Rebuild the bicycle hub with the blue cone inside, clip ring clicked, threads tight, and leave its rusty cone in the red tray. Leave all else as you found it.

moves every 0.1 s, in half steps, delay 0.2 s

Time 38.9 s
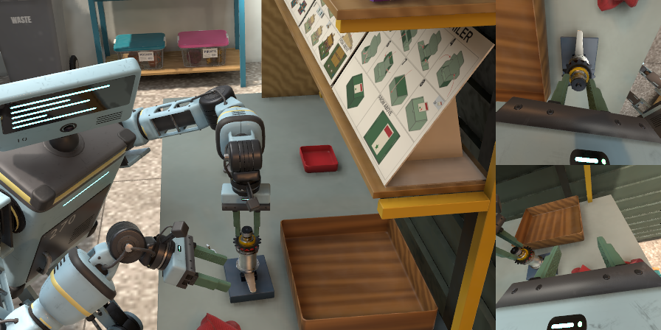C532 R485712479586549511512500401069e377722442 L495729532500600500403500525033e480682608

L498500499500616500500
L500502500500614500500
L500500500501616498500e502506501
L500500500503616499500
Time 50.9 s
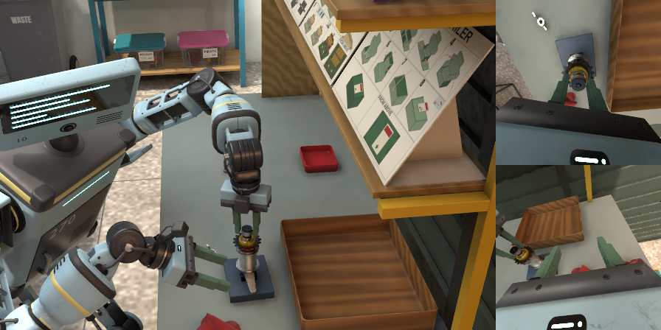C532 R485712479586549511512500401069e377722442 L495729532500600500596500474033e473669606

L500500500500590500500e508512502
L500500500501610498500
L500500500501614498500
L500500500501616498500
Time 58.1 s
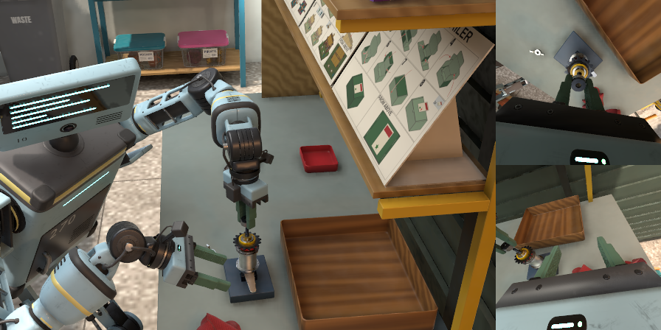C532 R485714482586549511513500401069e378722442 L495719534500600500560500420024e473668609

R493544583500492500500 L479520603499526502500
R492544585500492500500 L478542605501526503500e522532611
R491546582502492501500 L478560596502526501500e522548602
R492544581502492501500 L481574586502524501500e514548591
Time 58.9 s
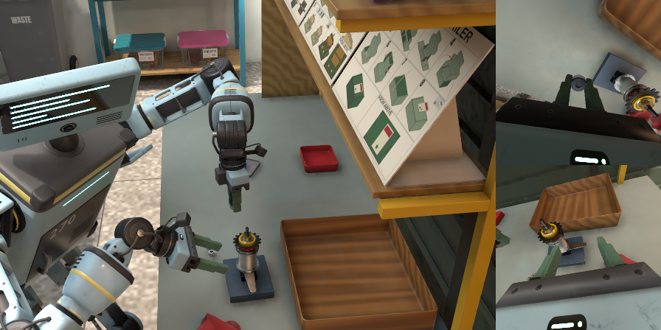C532 R481732516584550520523500403069e388734451 L487740571501600500530499405024e479680648

R494526548 L495598520502506501500e510540511
R497516530500498500500 L497582510e509532504
R498508514 L498560504e507522499
L500538500
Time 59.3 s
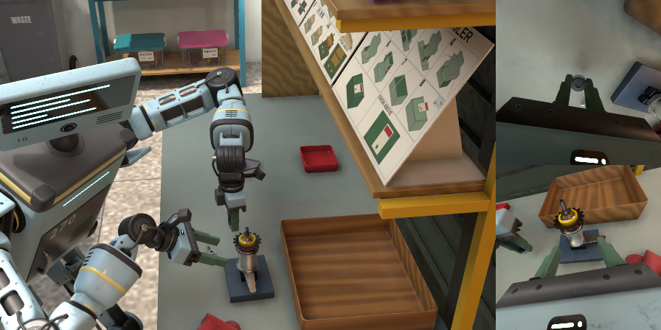C532 R480738527583550523526500403069e392738456 L485761576500600500526500403024e481689651

L500524500
L500516500
L500508500
hold
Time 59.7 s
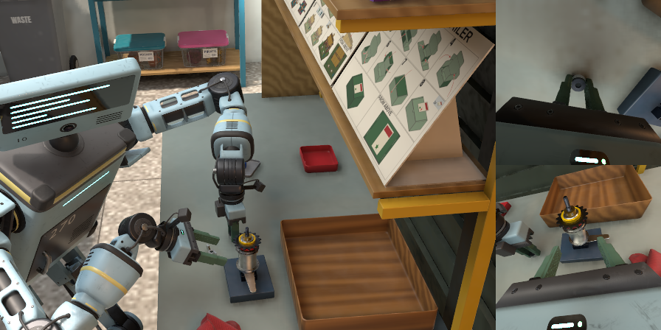C532 R480738528583550523526500404069e392738456 L485767576500600500526500403024e482691650

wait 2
L500504500500500500516
L500502500
hold
L500498500
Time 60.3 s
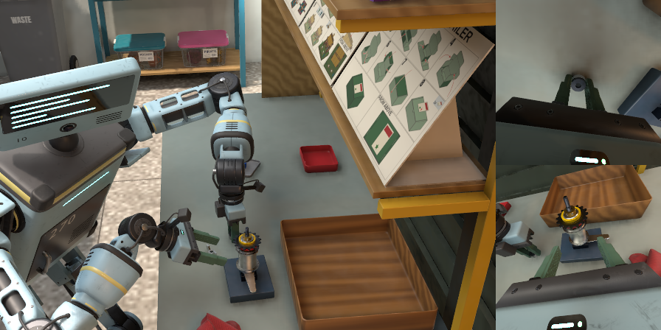C532 R480738528583550523526500404069e392738456 L485768576500600500526500403039e482691650

hold
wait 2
R509506504500498500500
R521512508500498500496
R535520515
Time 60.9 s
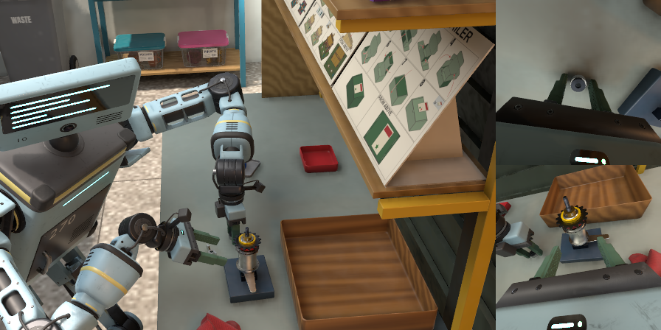C532 R480738528583550523526500404069e393738456 L485768576500600500526500403040e482691650

R547526518
R549530517
R547528514
R543526512
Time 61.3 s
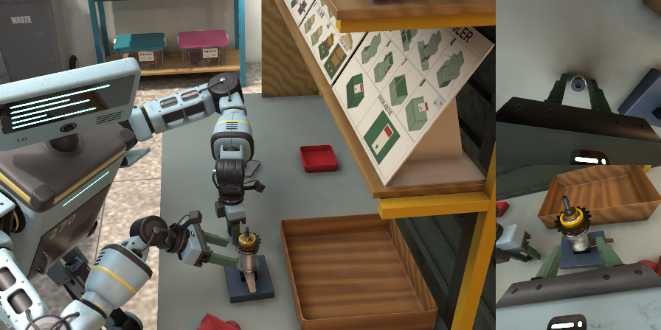C532 R489744532583550524527500404065e397740461 L485768576500600500526500403040e482691650

R539524512
R530518508
R518512504
R508506502
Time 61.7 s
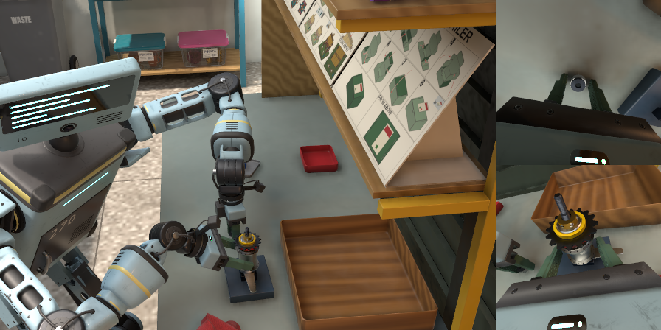C532 R498749534583550524527500404065e401742466 L486768576500600500526500403040e482691650

R502502501
hold
R500500500500500500471
hold
R500500500
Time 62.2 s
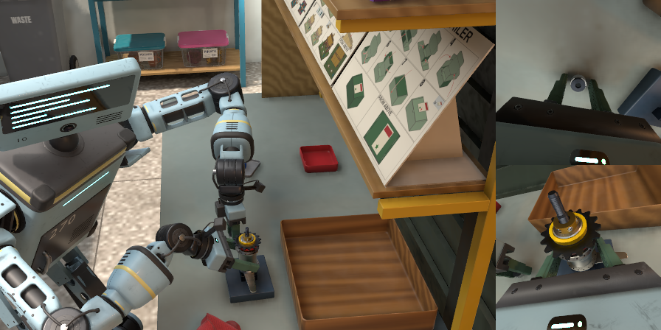C532 R499749534583550524527500404065e401742467 L485768576500600500526500403040e482691650

hold
hold
hold
hold
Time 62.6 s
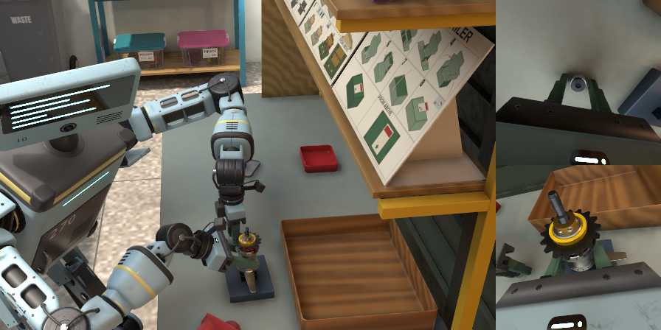C532 R499750534583550523527500404044e402742467 L485768576500600500526500403040e482691650

hold
R500486500
R500472500
R502452501
R499442502
R497438501
R497438501
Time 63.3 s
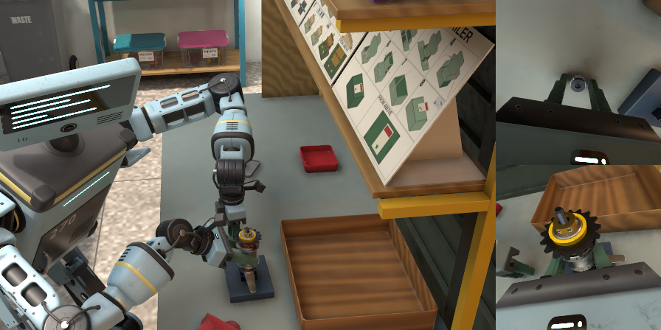C532 R499744534583551524527500404044e404737467 L486768576500600500526500403040e482691650

R498442499
R500444500 L500498500
R500444500 L500486500
R499442502 L500468500
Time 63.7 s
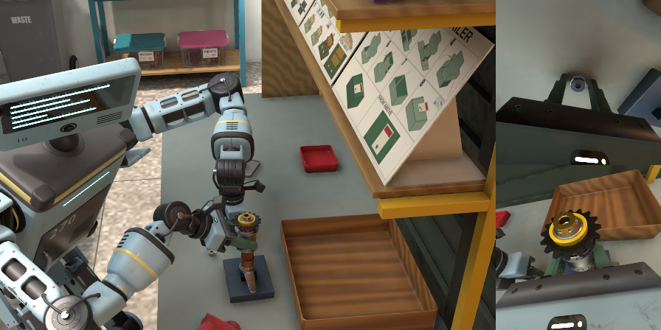C532 R499732534583551524527500404044e406730466 L486768576500600500526500403040e482691650

R497444501 L498440499
R496444498 L500416496498504499500
R494442488501500498500 L502398486497510496500e486456502
R490444475 L504390473495516493500e486452491
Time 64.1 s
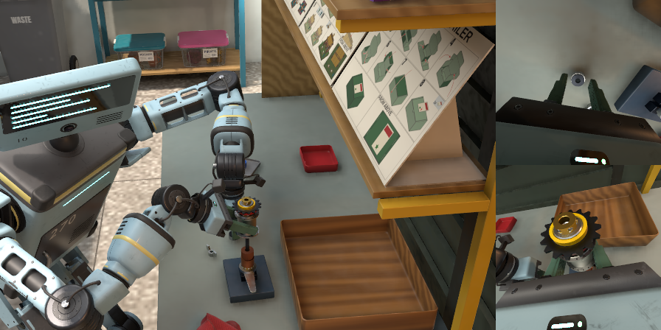C532 R499719534583551523527500404044e408723467 L486756576500600500525500403040e480687652

R478458449 L508390455494526488500e490452475
R467472426 L512396439492536485503e492456461
R462490413 L516410421493546479500e497462447
R461494410 L521424406491554473500e497466437
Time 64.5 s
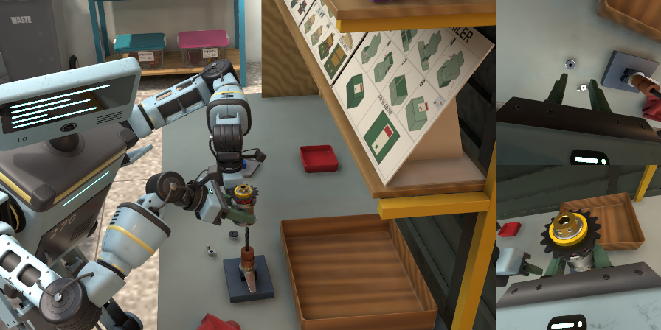C532 R495710524583550523527500404044e403719460 L488733567508600494506494400042e478677647

R461498410 L524442394491560467500
R461502410 L526458390493562463500
R462504413 L523476402497556465500
R464504414 L518492417499546471503
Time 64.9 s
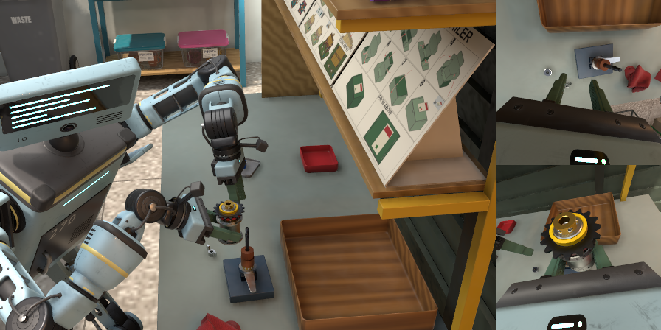C532 R488710507583550524527500404044e389721449 L492720548522596483468491406043e477671632

R466506424 L512502443499532479500
R471502435 L508508469498518486500
R480504455
R488500474 L501504498
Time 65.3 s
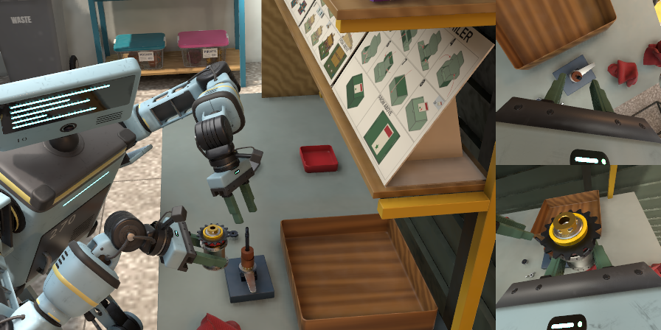C532 R480712490583550524527501404044e376723441 L496718532533591474440499420046e478672624

R494500490
R497498496 L499500502500500500500
L499500502
hold
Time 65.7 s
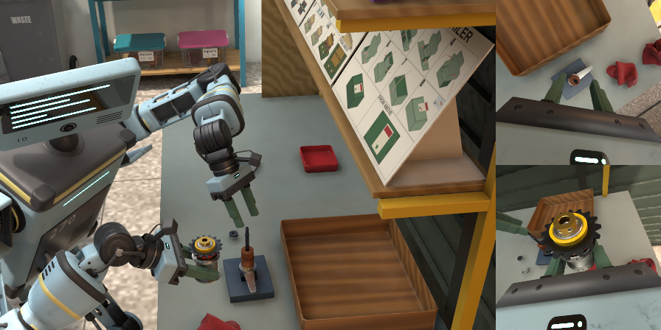C532 R478713485583551524527500404044e373723440 L496719531534590473439500421046e478672624

hold
L499512502
L499528502
L499540502
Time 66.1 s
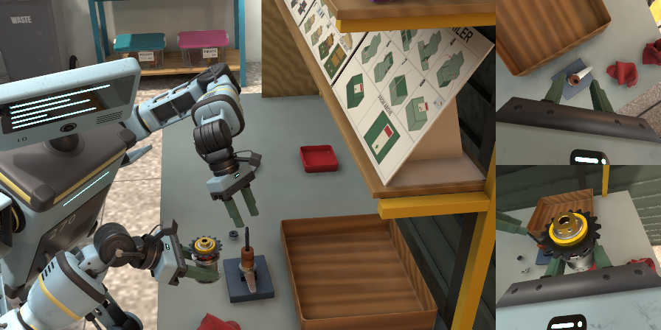C532 R478713484583551524527500404044e373723440 L496721532534590473439500421046e478672624

L500546500
L499550502e506514501
L499548502
L498546499
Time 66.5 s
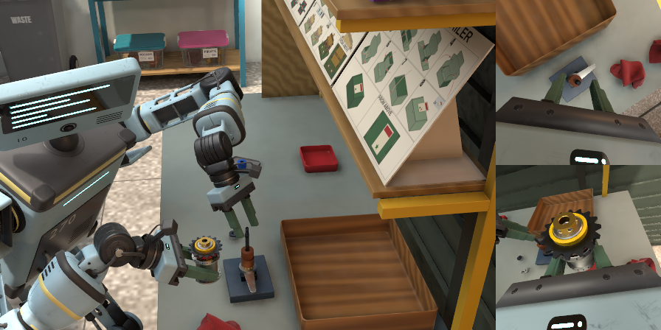C532 R478713484583551524527500404044e373723440 L496730532534590473439500421046e480676624

L500548500
L500544500
L500538500
L498528499
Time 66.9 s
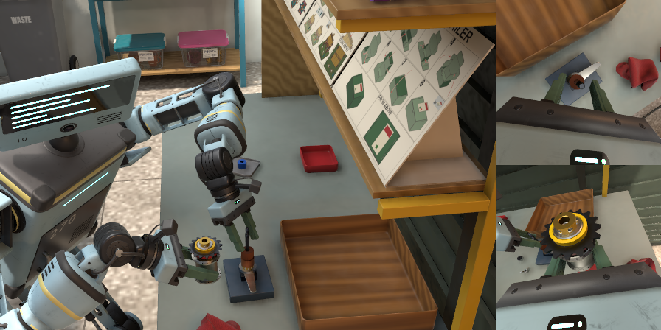C532 R478713484583551524527500404044e373723440 L496740532534590473439500421046e481680623

L497518501
L499510502
hold
hold
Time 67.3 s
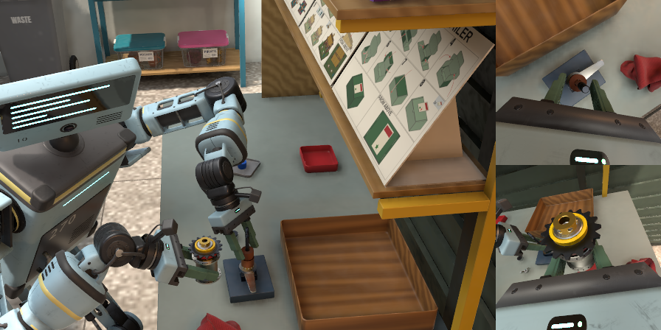C532 R478713484583551524527500404044e373723440 L496744532534590473439500421046e482682623

L500498500500500500476
hold
hold
hold
hold
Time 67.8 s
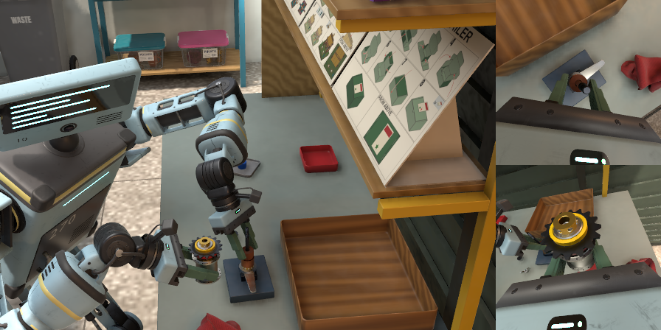C532 R478713485583551524527500404044e373723440 L496744532534590473439500421028e482682623

hold
L499484502500500500492
L499468502
L500452500e490474502
L498444499
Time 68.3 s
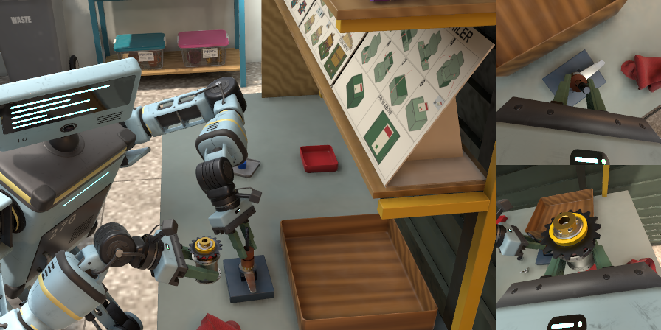C532 R478713484583551524527501404044e373723440 L496741532534590473439500421028e482681623

L497438501
L499438502
L500438500
L499438502
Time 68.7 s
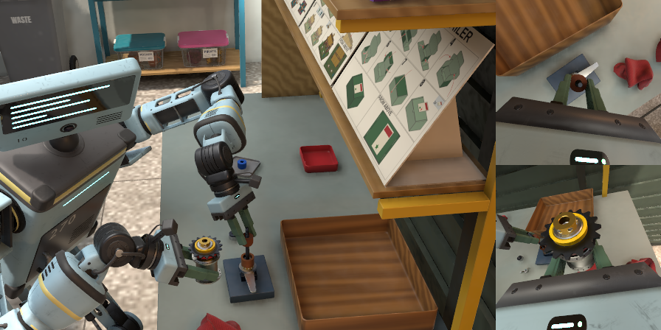C532 R478713484583551524527500404044e373723440 L496731532534590473439500421028e480675624

L504444515500498500500
L513452533500496500500
R499496502 L527470564500490500500e494488555
L538490592500486500500
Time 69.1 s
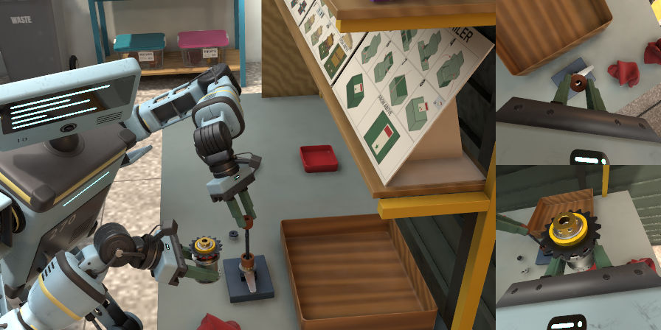C532 R478713484583551524527501404044e373723440 L497717535535590474440500420028e478671627

L544504608500482500500
L546512613500482500500
L546516611500482500500e499544590
L546518613500482500500
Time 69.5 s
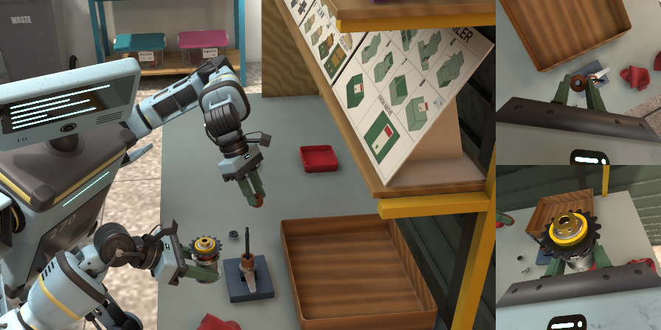C532 R478713485583551524527500404044e373723440 L505717553537590477449500414028e477674645

L546520613500482500500
L546522613500482500500
L546524613502482501500
L546524611502482501500e471534568
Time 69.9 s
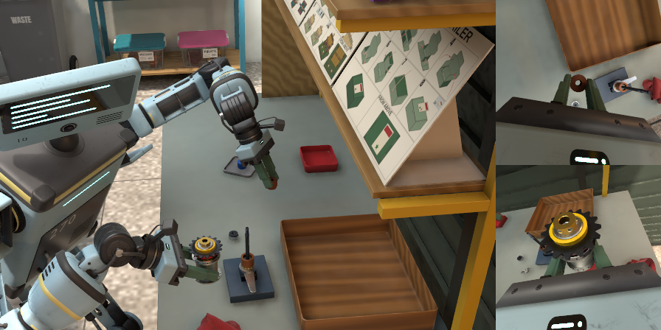C532 R478713485583551524527501404044e373723440 L516721580540590483462499408028e474684664

L546524611500482500500e470534563
L546524611500482500500e466534561
L545528610500482500500
L545528610501482498500
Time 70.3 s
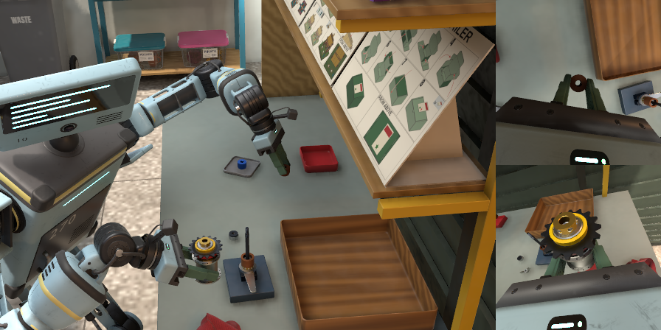C532 R478713485583551524527500404044e373723440 L525726602541590488473499404028e468692678

L545528610501482498500
L545528610500482500500
L545530610500484500500
L545532610500484500500
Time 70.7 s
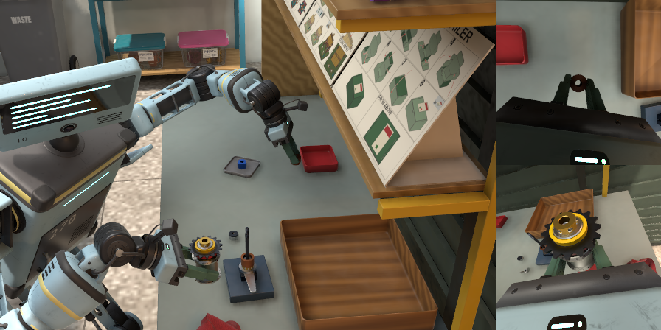C532 R478713485583551524527500404044e373723440 L535732625543590493486500401028e461700687

L545532610501482498500
L544532608501482498500
L542534607500482500500
L541536604500484500500
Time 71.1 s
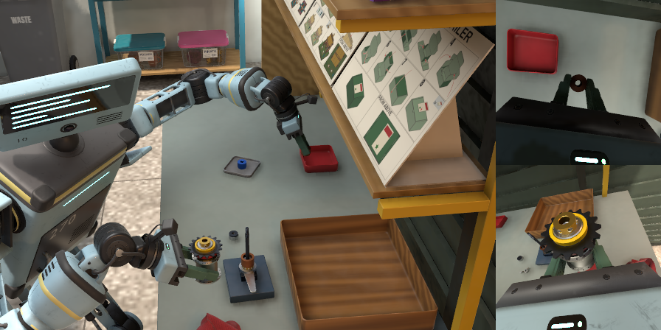C532 R478713485583551524527500404044e373723440 L544739649543590499498500400028e457704692

L536534591501486498500
L528530571501488498500
L519524544501492498500e504496495
Re502502501 L509518522
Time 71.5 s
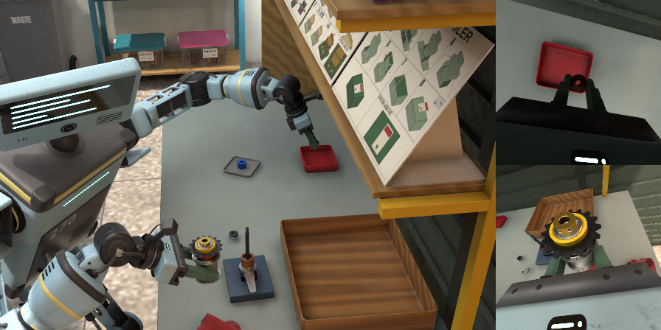C532 R478713485583551524527500404044e373723440 L553748672543590504511499401028e456706692

L503508508e502498496
Le501498498
L500496500500500500500
hold
